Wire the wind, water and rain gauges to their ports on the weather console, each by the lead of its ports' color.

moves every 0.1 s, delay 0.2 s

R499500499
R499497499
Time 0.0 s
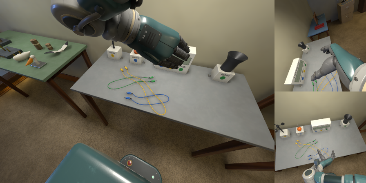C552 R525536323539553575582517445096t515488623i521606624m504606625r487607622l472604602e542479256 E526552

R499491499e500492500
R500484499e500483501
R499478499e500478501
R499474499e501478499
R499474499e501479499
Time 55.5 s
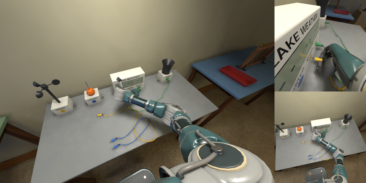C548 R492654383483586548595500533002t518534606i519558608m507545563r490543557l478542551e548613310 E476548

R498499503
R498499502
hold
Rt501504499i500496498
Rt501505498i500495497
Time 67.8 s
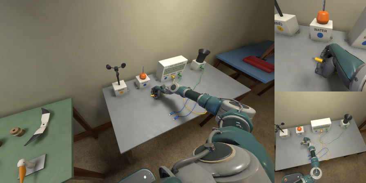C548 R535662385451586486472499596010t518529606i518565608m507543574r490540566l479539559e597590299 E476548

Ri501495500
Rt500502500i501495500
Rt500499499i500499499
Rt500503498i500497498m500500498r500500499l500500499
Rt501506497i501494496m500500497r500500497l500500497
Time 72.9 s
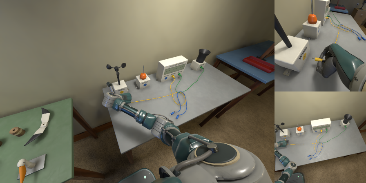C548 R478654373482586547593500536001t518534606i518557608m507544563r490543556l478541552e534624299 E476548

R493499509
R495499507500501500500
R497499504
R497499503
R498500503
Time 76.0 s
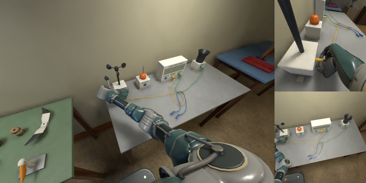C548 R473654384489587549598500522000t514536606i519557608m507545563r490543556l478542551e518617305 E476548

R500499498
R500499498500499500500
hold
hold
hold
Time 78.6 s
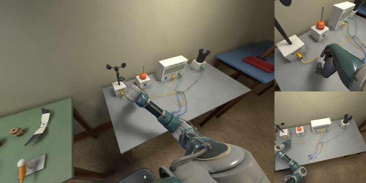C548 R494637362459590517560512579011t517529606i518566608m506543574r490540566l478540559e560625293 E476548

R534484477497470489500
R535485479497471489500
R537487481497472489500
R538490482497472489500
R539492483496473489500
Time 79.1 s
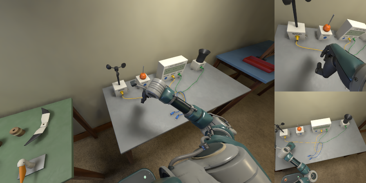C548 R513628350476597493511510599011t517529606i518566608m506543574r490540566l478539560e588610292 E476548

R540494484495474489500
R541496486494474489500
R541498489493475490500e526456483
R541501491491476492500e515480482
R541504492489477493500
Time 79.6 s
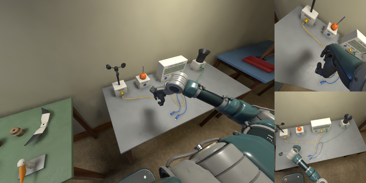C548 R536625342504598479465521591011t517529606i518566608m506543574r490540566l478539560e610583285 E476548

R542508493488478495500
R541512493486480499500
R539517494486485505500
R537521496487489510500
R535526498490494517500
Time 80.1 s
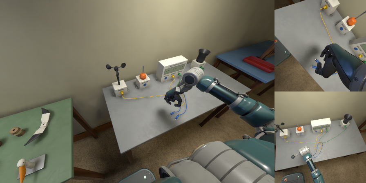C548 R559629338522591464435541564011t517529606i518566608m506543574r490540566l478539560e615579277 E476548

R531530500494499523500
R527533500499504526500
R522533501503507527500
R517528501504507522500
R512521500505506515500
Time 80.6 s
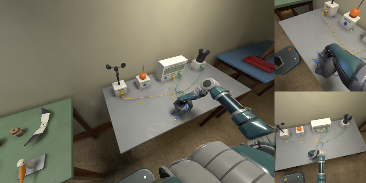C548 R575645338488588454421519558011t517529606i518566608m506543574r490540566l478539560e612593268 E476548

R506511500503504508500
hold
hold
hold
hold
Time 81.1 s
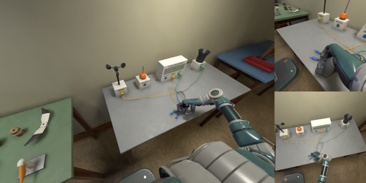C548 R579652339467585460423500564011t517529606i518566608m506543574r490540566l478539560e607603264 E476548

hold
R500500499501500500500
hold
hold
R499499499
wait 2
R495502498t500501500i500499500
R491506496t501506498i501494498m500500499r500501499l501501499
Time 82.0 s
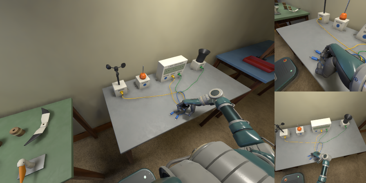C548 R579652339467586461423500564011t517529606i518566608m506543574r490540566l478539560e607603263 E476548

R487511494499499500500t500502500i500498500m500500501r500501500l501500500
R485515494t501505498i501495498m500501500r500500499l500500499
R488516495t501512495i502489495m500500498r500500497l500500498
R493514496t500499500i500498500m500501500r500500501l500501500
R497510497t499496502i499503502m500500501l500500501
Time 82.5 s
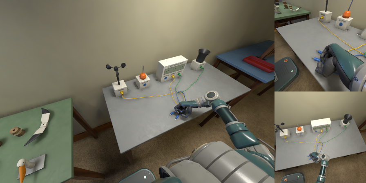C548 R574657337467585459423500563006t518532606i518563607m506543574r490540566l479539559e605606262 E476548

R498507498i498507504r500500502
Ri498508505
Ri498508506
R501506497i498509507
Rt500499500i498507506
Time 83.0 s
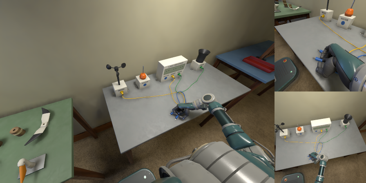C548 R572661337467586460423500563004t517532606i519558603m506544574r490540566l478539559e604608263 E476548

Ri499502501
Rl501500500
Ri500501500
Ri500500501
Rt500502500i500497500
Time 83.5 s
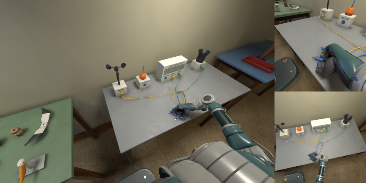C548 R572662336467586460423500563008t517531606i517565609m506544574r490540566l478539559e604608262 E476548

Rt500505500i500494499
Ri501494499
Ri501494499
Rt500499500i500499499
Rt501500499i501496498m500500499r500500499
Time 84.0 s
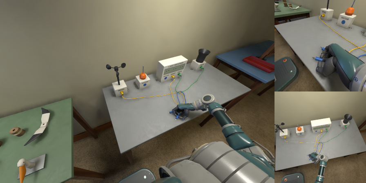C548 R572662336467586460423500563002t517534606i518560608m506543574r490540566l479539559e604608262 E476548

Rt501505497i501493496m500500497r500500497l500500498
Rt501508496i502490496
Rt501509496m500500497r500500497l501500497
Rm500500497r500500497
R500498498t501509496i501491496m500500497l501500497
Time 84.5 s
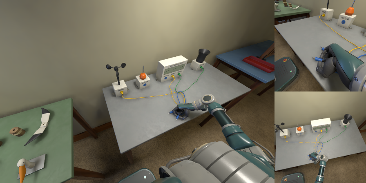C548 R572662336467586460423500563001t518534606i519557607m506543572r490540564l479539558e604608262 E476548

R500495499m500500497r500500497
R500491499t501509496i501491495m500500497r500500497l500500498
R499485499t501510495i502491495m500500497l500500498
R499481499m500500497r500501497l500500498e506491499
R499480499
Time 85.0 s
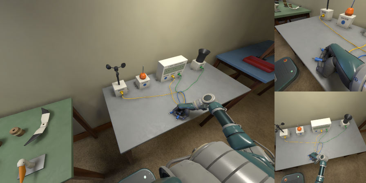C548 R572660336467585460423500563001t517534606i518557608m506543567r490540560l479539554e604607261 E476548

R500483500m500501498l500501499
R499490500
Rr499501499l500501499
hold
R500500499
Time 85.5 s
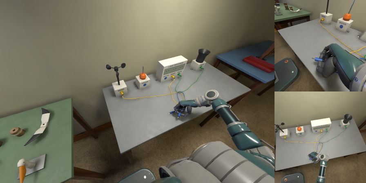C548 R572652336467585460423500563001t517535606i519557608m506544564r490541557l479540552e607604261 E476548

R500501499t501509496m500501499r500501499l500501499
R499506499t501508496i501492496
R499512499t501507497i501493497r500502499
R499517499501500500500i500494497l500501500
R499518499t501506497
R499515499
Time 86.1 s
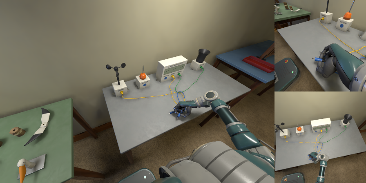C548 R572655336467585460423500563001t517534606i519557608m506545562r490543556l478541551e606605261 E476548

R499510499
Ri501495497
R500501499t501505498
hold
hold
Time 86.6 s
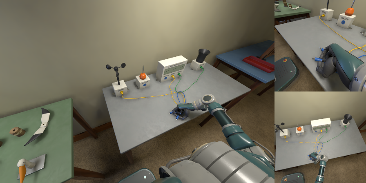C548 R572662336467586460423500563001t518534606i518557608m506545562r490544556l478542551e604608262 E476548

hold
Rt500503498i500498498m500499503r500499502l500499501
Rt500498501i500504499m500499506r500498506l501498505
Rt500494501i499508500m500498509l501497506
Rt500493502i499508500m500499506r500499505l501498506
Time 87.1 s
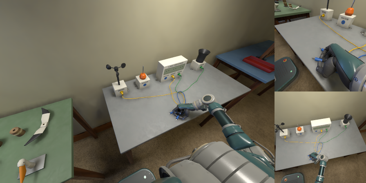C548 R572662336467586460423500563002t518534606i518557608m506545564r490543557l478542551e604608262 E476548

Rt500495500r500499503
Rt500499499m500500502r500500504l500500503
Rm500500503r500500505
Rr500500505l501500502
Ri500499500r500500505
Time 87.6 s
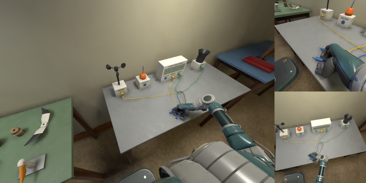C548 R573662336467586461423500563012t518528607i517566608m506543572r490540564l478539559e604608262 E476548

Rr500500504
hold
hold
Rr500500501
Rr500501500
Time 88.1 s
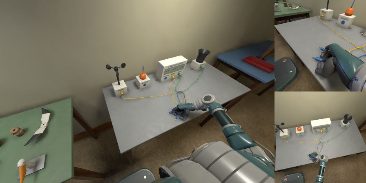C548 R573662336467586461423500564011t518528606i517565608m506543574r490540569l479539560e604608262 E476548

R499496499r500501499
R499488499
R505481502r500500499
R513476506r500500498
R517479507
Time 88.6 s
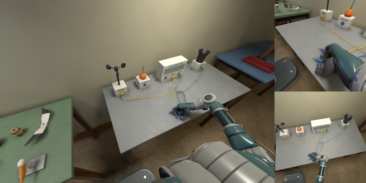C548 R573659336467586461423500563011t518528606i517565608m506543574r490540568l479539560e605607261 E476548

R515485506r500500498
R510491504
hold
hold
hold
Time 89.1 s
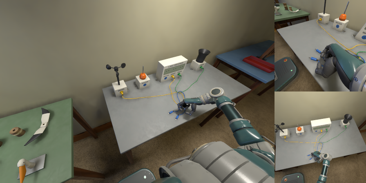C548 R580651339467586460423500563011t518528606i517565608m506543574r490540566l479539560e607602264 E476548

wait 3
R495503498t500503500i500498500
R490508496500499499500t500502499i500498499r500500499l500500499
R485514494t500502500i500498500r499500500
R482518494500499500500i500498499
R486519494500499500500t500503499i500496499m500500498r500500498l500500498
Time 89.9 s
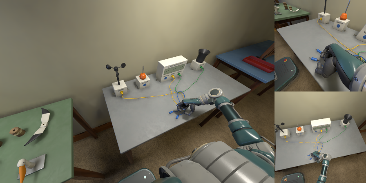C548 R578653339468586460422500563008t518530606i518564608m506543574r490540566l479539560e607603264 E476548

R492517495t500499500i500499500m500500501r501500500l500500501e497505500
R496513496t500502499i500497499m500500499r500500499l500500499
R498508498t500499501i500501501m500500502r500500501l500500501
R499503499
R499502498
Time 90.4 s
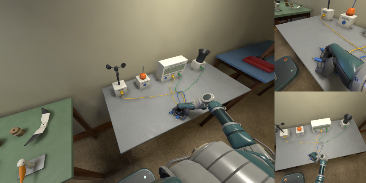C548 R572662336469586459421501562006t518531606i518562607m506543573r490540565l479539559e605607263 E476548

Rr500501502
hold
Rl501500501
hold
hold
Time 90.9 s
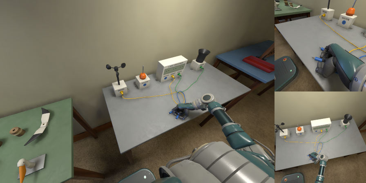C548 R572662337469586460422500562006t518531606i518563608m506543574r490540566l479539559e604607263 E476548

Rt500505500i500495500r500501501
hold
Ri501495500
Rt500498499i500499499
Rt500502498i501496498m500501499r500500499l500500499
Rt501506496i501492495m500500497r500500497l500500497
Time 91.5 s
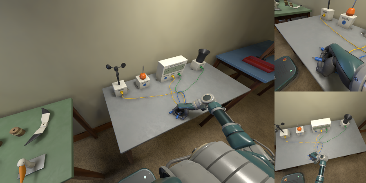C548 R572662337469586461422500562001t518535607i518559609m506543574r490540566l479539560e604607263 E476548

Rt501509496i502491495
Rm500500497r500500497l501500497
Rt501508496i502492496m500500497r500500497l501500497
R500501498m500500497
R500498498i501491496m500500497r500500497l500500498
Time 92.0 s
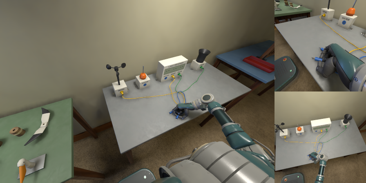C548 R572662337469586460421500562000t518535606i519557607m506543571r490540563l479539557e605607263 E476548

R500494498t501509496m500500497r500500497l500500498
R500489498
R500483499i501491495m500500497r500501498l500501498
R499480499
R499481499
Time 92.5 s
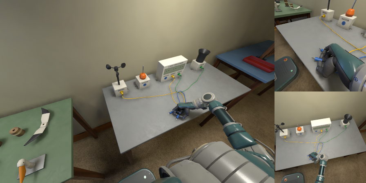C548 R572659336469586460421500562000t518535606i519557608m506543567r491540559l479539553e605606262 E476548

R499487499m500501498r499501499l500501499
R500493499
hold
Rm500501499r500501499l500501499
hold
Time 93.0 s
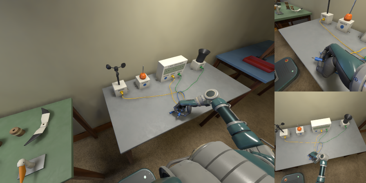C548 R572652336469586460421501562001t518535606i518557608m506544563r490541557l479541552e607604262 E476548

hold
Rr500501499
R499500500
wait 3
R500499505500505500500
R501499513501511500500
R503498522501517500500
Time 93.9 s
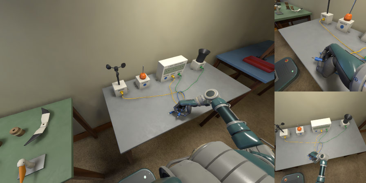C548 R572652337469586459421501562001t518535606i518557608m506545563r490542556l478542551e607604262 E476548

R503498528500522499500
R503498531500525499500
R503497531501527499500
R504497531501527500500e498502500
R504497531501526500500e498501502
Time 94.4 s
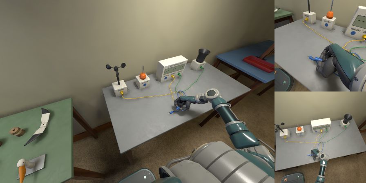C548 R573652350457586472446501584001t518535606i518557608m506545563r490542556l478542551e605606262 E476548

R504497532500526499500
R503498532500527499500
R503498532500527499500
R502498532500527499500
R502497532500526499500
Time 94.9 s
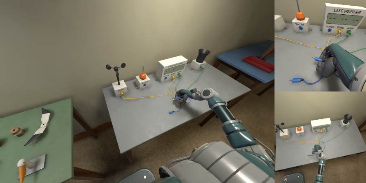C548 R576651368449586496493500600001t518535606i518557608m506545563r490542556l478542551e604607263 E476548

R501497532501526499500
R501498532501527499500
R500499532500527499500
R499500532500527499500
R498500532500527499500
